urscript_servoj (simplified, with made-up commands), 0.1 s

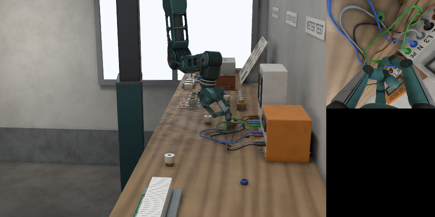R joints 68 2 101 -8 -108 -57, 253 -301 928, 50 -12 -86, 83 -20 52, 19, tips 0 29 105, 11 6 149, -11 6 150. Torso joints 841. Base. Camera -57 -1872 1398, 4 97 -25, 100 -5 -2
servoj([1.1873, 0.0334, 1.7713, -0.1344, -1.8883, -0.9912])
rq_move(222)
set_thumb([0.000, 0.029, 0.105])
set_index([0.011, 0.006, 0.149])
set_middle([-0.011, 0.006, 0.150])
set_torso([0.841])
set_base([0.000, 0.000, 0.0000])

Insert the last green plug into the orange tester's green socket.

servoj([1.1991, 0.1680, 1.6023, -0.1502, -1.8635, -1.0071])
rq_move(228)
set_index([-0.008, -0.005, 0.136])
set_middle([0.008, -0.005, 0.136])
